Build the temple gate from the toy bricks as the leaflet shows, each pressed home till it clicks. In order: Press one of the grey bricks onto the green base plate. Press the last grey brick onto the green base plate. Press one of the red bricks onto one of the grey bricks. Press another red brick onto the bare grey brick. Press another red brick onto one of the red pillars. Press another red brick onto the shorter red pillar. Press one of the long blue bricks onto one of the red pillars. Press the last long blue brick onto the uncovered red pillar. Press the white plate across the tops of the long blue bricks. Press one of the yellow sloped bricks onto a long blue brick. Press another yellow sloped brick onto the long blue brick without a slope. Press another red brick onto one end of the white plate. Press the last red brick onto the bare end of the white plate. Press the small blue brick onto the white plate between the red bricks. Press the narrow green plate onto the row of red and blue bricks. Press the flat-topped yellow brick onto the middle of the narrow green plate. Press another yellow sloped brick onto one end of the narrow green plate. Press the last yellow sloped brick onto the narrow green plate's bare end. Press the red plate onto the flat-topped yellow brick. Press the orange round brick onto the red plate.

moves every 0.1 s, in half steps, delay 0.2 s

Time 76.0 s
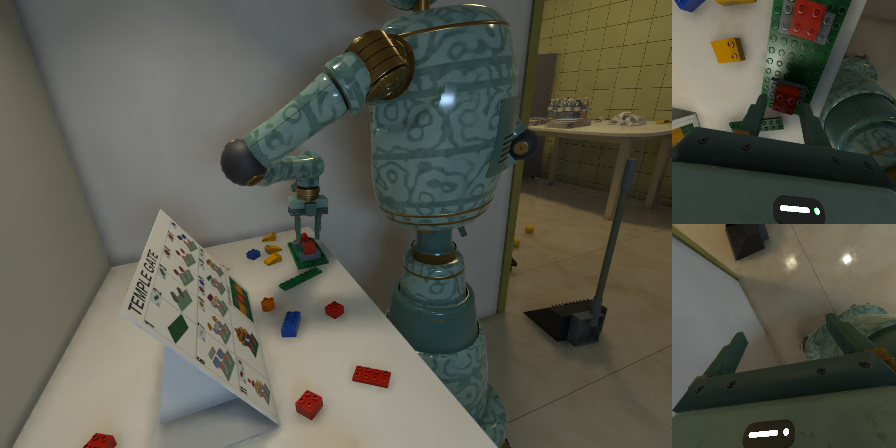C522 R601634548544589506508503400110e632553511 L467605486490599497595511528051e446533420

L495500380497510499500
L496504382499518498500
L497504381498524496500
L498502378496530497500
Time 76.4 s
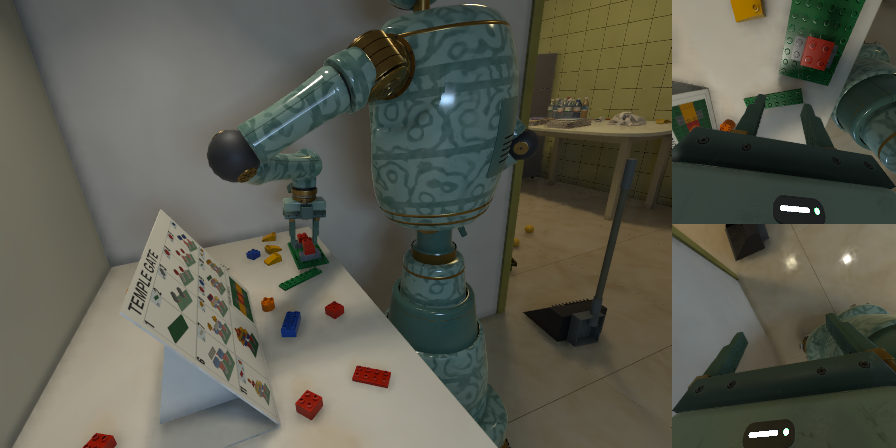C522 R601634548544589506508503400110e632553511 L466603463490599496596511524051e451525396

L499500380496532497500
L502498381498534496500
L506496379497536495500
L508494380497538495500
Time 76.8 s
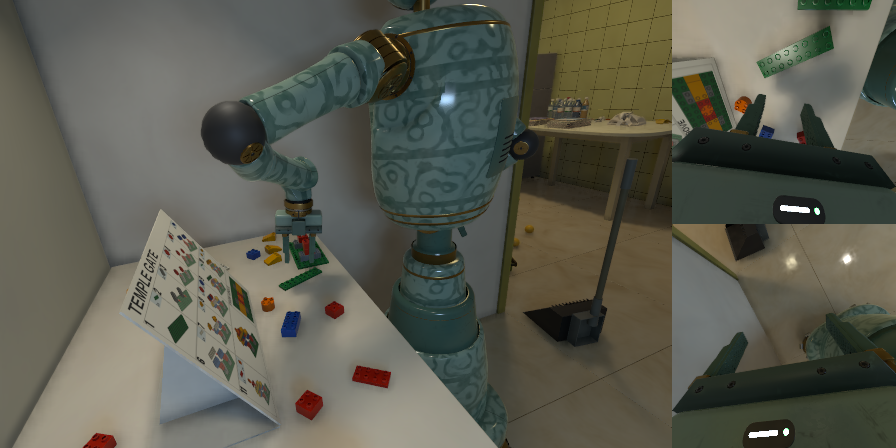C522 R601634548544589506508503400110e632553511 L465604438491600497600509503051e461510376

L511494381499538494500
L513494380499538494500
L514498382499536494500
L515504381499536494500e545442483
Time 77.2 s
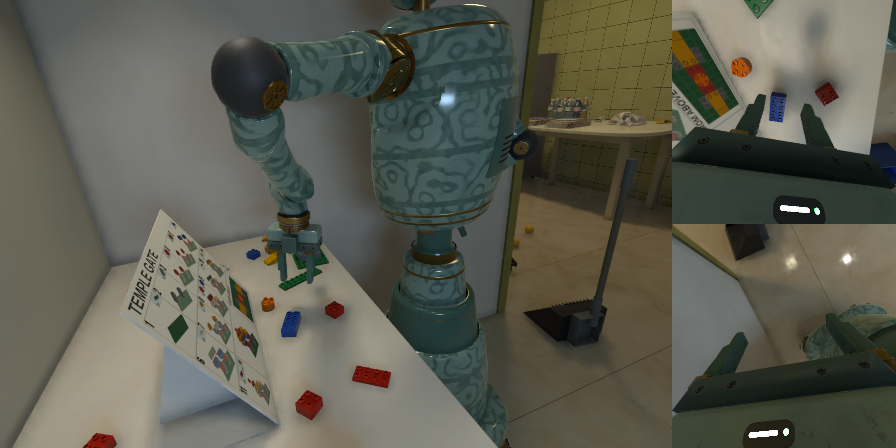C522 R601634548544589506508503400110e632553511 L467603414495600499597505477051e474492364

L516510383500534496500
L517516385500530496500
L519520384500526496500
L518524387501518497500
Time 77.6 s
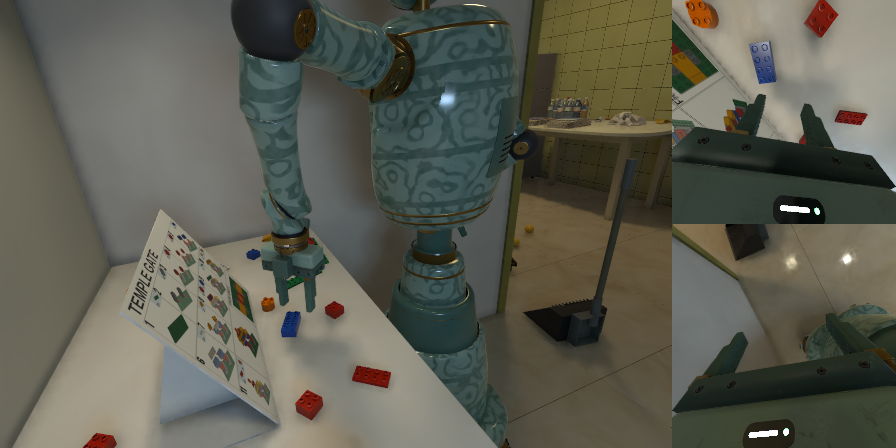C522 R601634548544589506508503400110e632553511 L470604389498600500589502454051e481482362

L519528388501510497500
L519526402
L515522417
L510522439
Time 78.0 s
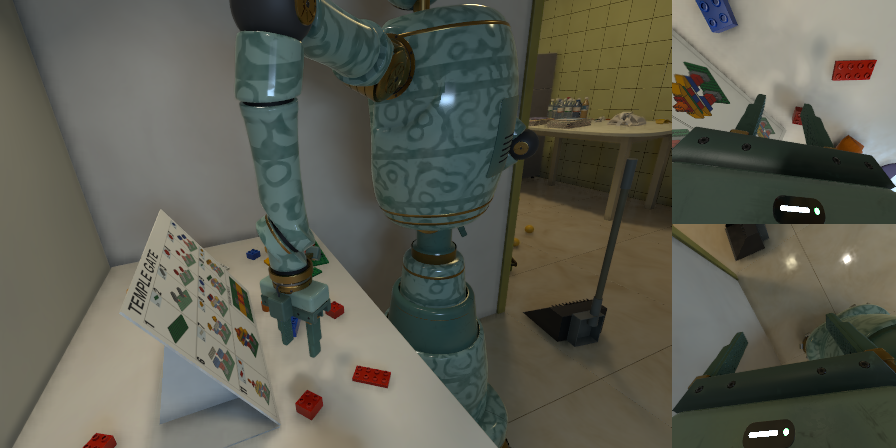C522 R601634548544589506508503400110e632553511 L473609368500600501583500445051e479482363

L506520462498500501500
L504512480
hold
hold
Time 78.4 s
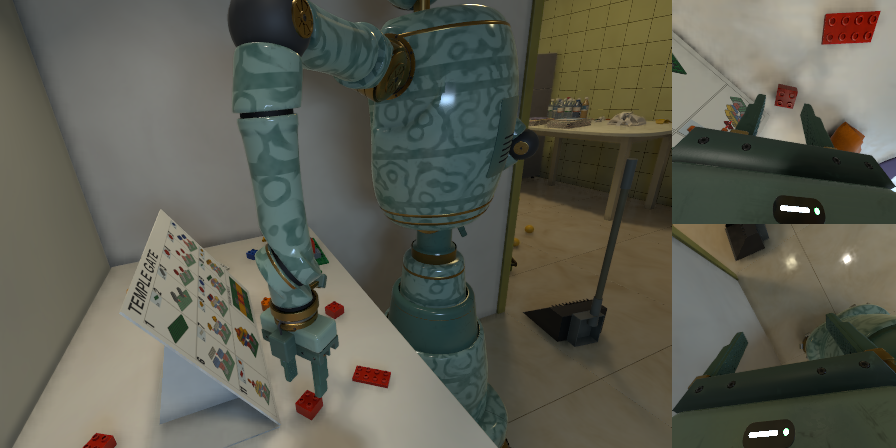C522 R601634548544589506508503400110e632553511 L476614354500600500583500444051e479487362

hold
L499512503500498500500
L500524504
L502534504500498500500
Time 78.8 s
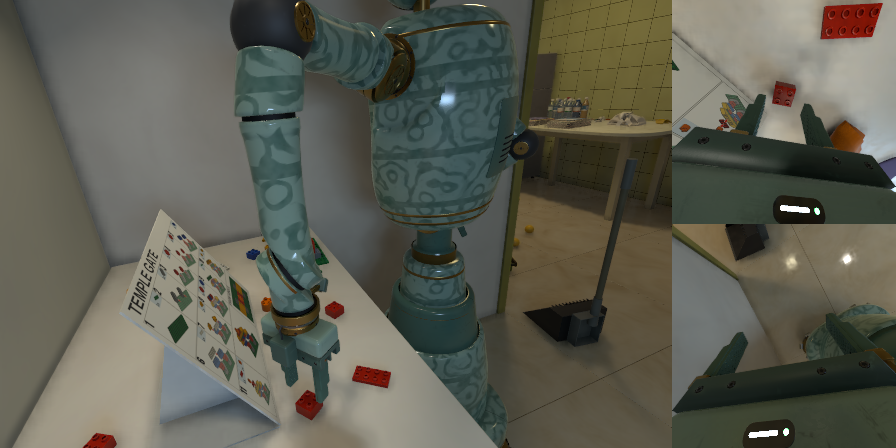C522 R601634548544589506508503400110e632553511 L476615354500600500583500445051e479488362

L501536502
L500530500
L500520500
L501510502
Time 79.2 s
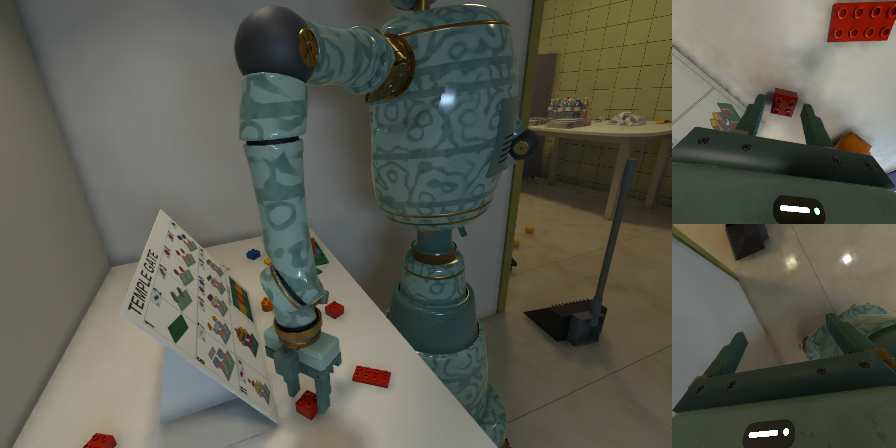C522 R601634548544589506508503400110e632553511 L476622354500600500584500445051e479495361

hold
hold
L500498500500500500460
L500498500500500500460
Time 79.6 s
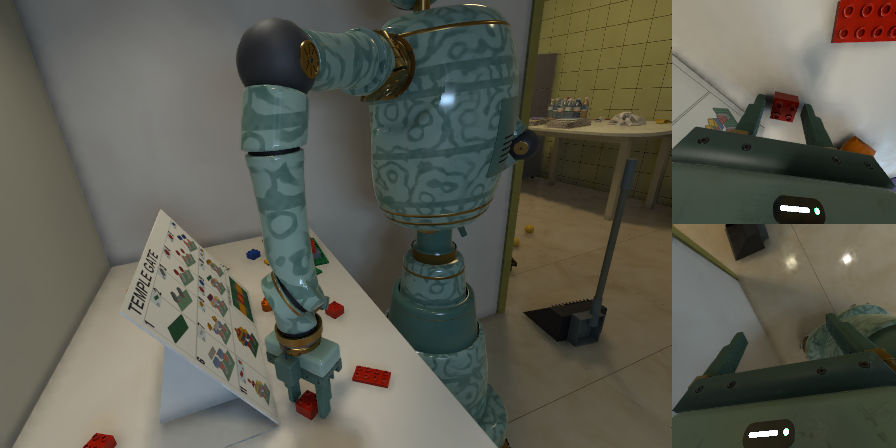C522 R601634548544589506508503400110e632553511 L476623355500600500584500445051e479496361

L500500500500500500461
hold
L500496500
L502476499
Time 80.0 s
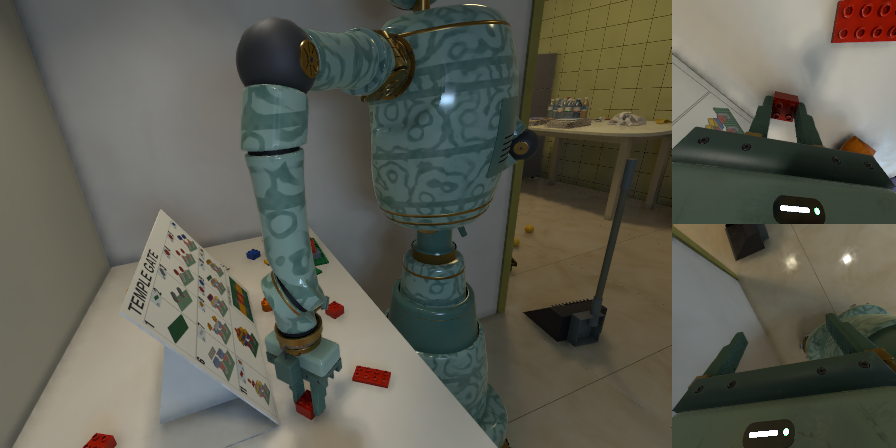C522 R601634548544589506508503400110e632553511 L476623354500600500584500445031e479496361

L502452504
L498434528500502500500
L491432558501506502500
L489448586501510502500e511450504
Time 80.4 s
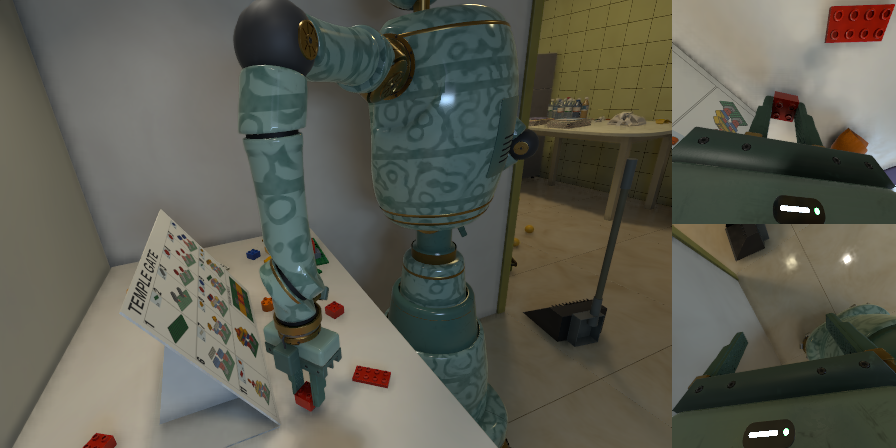C522 R601634548544589506508503400110e632553511 L476615356500600500584500445031e480488362

L487466605502512499500e511476499
L488482613502512499500e505500497
L489488614502514499500e496518500
L489492614500514500500
